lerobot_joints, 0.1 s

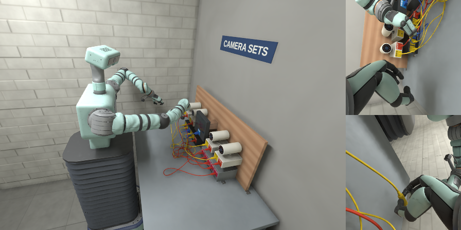R joints 83 4 -58 42 139 -93 -93, 484 160 137, 20 44 -87, -91 41 0, 2, tips 15 28 90, 16 48 92, 5 38 52. L joints 59 92 -59 143 66 -84 69, 408 305 193, 20 44 -88, -91 42 0, 11, tips 14 -23 90, 14 -57 91, 6 -36 62. Torso joints 297. Base. Camera 175 -907 779, 25 84 -48, 96 -26 5
{"right_j1.pos": 82.6, "right_j2.pos": 3.8, "right_j3.pos": -58.3, "right_j4.pos": 41.5, "right_j5.pos": 139.3, "right_j6.pos": -92.5, "right_j7.pos": -93.0, "right_grip.pos": 3, "right_thumb_x.pos": 14.8, "right_thumb_y.pos": 27.9, "right_thumb_z.pos": 90.5, "right_index_x.pos": 15.6, "right_index_y.pos": 47.6, "right_index_z.pos": 91.5, "right_middle_x.pos": 5.4, "right_middle_y.pos": 38.1, "right_middle_z.pos": 52.4, "left_j1.pos": 58.5, "left_j2.pos": 92.4, "left_j3.pos": -59.4, "left_j4.pos": 143.3, "left_j5.pos": 65.9, "left_j6.pos": -84.0, "left_j7.pos": 68.9, "left_grip.pos": 14, "left_thumb_x.pos": 14.4, "left_thumb_y.pos": -22.5, "left_thumb_z.pos": 90.3, "left_index_x.pos": 14.3, "left_index_y.pos": -56.8, "left_index_z.pos": 91.2, "left_middle_x.pos": 5.6, "left_middle_y.pos": -36.1, "left_middle_z.pos": 62.0, "t1.pos": 297.1, "forward.pos": 0.0, "left.pos": 0.0, "turn_left.pos": 0.0}

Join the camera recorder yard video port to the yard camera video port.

{"right_j1.pos": 83.2, "right_j2.pos": 2.9, "right_j3.pos": -58.1, "right_j4.pos": 40.3, "right_j5.pos": 138.9, "right_j6.pos": -91.8, "right_j7.pos": -92.7, "right_grip.pos": 0, "right_thumb_x.pos": 15.8, "right_thumb_y.pos": 34.6, "right_thumb_z.pos": 87.8, "right_index_x.pos": 16.9, "right_index_y.pos": 40.6, "right_index_z.pos": 87.5, "right_middle_x.pos": 5.4, "right_middle_y.pos": 38.1, "right_middle_z.pos": 52.3, "left_j1.pos": 58.5, "left_j2.pos": 92.4, "left_j3.pos": -59.4, "left_j4.pos": 143.3, "left_j5.pos": 65.9, "left_j6.pos": -83.9, "left_j7.pos": 68.9, "left_grip.pos": 14, "left_thumb_x.pos": 14.4, "left_thumb_y.pos": -21.8, "left_thumb_z.pos": 90.0, "left_index_x.pos": 13.9, "left_index_y.pos": -56.7, "left_index_z.pos": 91.2, "left_middle_x.pos": 5.6, "left_middle_y.pos": -36.4, "left_middle_z.pos": 61.7, "t1.pos": 297.1, "forward.pos": 0.0, "left.pos": 0.1, "turn_left.pos": 0.0}
